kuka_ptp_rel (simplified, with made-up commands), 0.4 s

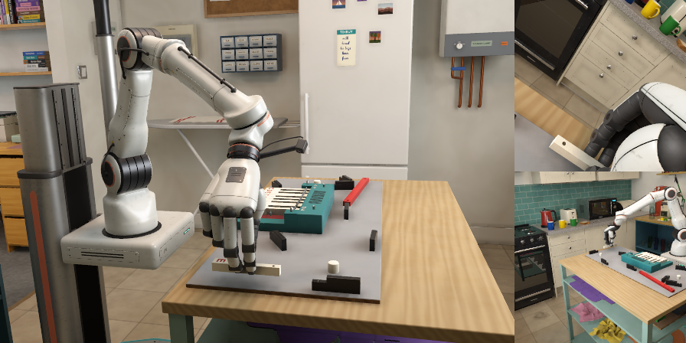R joints 31 15 103 -58 59 68, 521 -393 56, 0 0 -100, 0 -100 0, 8, tips 21 53 177, 34 82 178, 9 82 178, -14 57 87, -30 57 78. Torso joints 409. Base. Camera 766 -1240 434, -24 94 -22, 97 24 -3

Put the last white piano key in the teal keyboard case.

PTP_REL {A1 -6.79, A2 -7.88, A3 2.36, A4 -1.09, A5 9.96, A6 -1.91}
GRIP(0.0)
SET_ring({ring_x 0.2, ring_y 0.7, ring_z -3.6})
SET_little({little_x -0.9, little_y 1.1, little_z -3.0})
